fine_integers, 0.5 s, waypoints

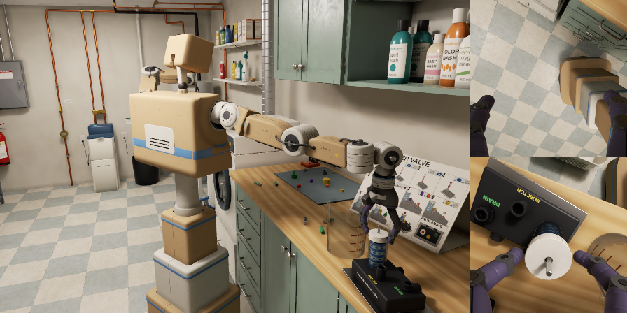R 35 -819 155, -1 0 -100, 23 97 0, 59, tips 0 -38 146, 0 38 147. L 365 367 276, 0 0 -100, 0 -100 0, 126, tips 0 75 146, 0 -74 147. Base. Camera -915 -1147 642, 71 66 -26, 68 -74 -2
3530,-81856,15486,-3671,-31128,-25,5944,0,-3847,14627,0,3757,14687,36527,36658,27601,-31404,7,24,12610,0,7456,14602,0,-7404,14655,0,0,0

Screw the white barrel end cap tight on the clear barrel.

3331,-81837,15500,-3700,-31127,-25,5041,0,-3347,14627,0,3257,14687,36540,36657,27600,-31407,7,34,12610,0,7456,14602,0,-7404,14655,0,-5,-3
